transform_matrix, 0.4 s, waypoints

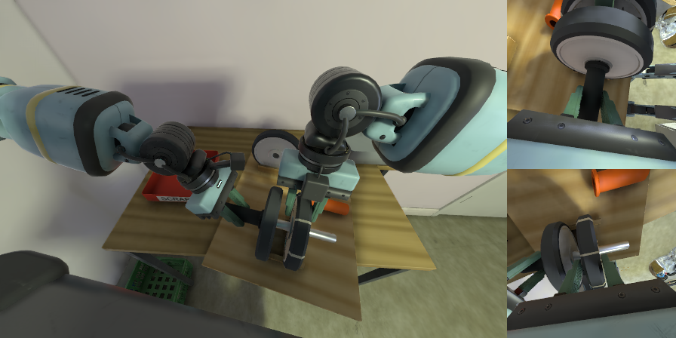R 406 -45 856, -20 1 -98, -8 -100 0, 37. L 404 80 798, -4 -54 -84, -100 8 0, 31. Base. Head 12 49. Camera 234 16 1160, 65 13 -75, 20 -98 0
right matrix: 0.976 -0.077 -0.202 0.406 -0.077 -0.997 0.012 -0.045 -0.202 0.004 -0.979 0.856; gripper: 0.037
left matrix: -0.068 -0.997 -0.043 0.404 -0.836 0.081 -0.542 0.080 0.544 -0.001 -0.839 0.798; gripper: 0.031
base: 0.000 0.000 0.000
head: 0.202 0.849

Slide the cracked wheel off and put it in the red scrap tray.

right matrix: 0.976 -0.081 -0.201 0.406 -0.080 -0.997 0.013 -0.045 -0.201 0.004 -0.980 0.854; gripper: 0.000
left matrix: -0.063 -0.997 -0.043 0.405 -0.837 0.076 -0.542 0.079 0.543 0.001 -0.839 0.799; gripper: 0.000
head: 0.199 0.849
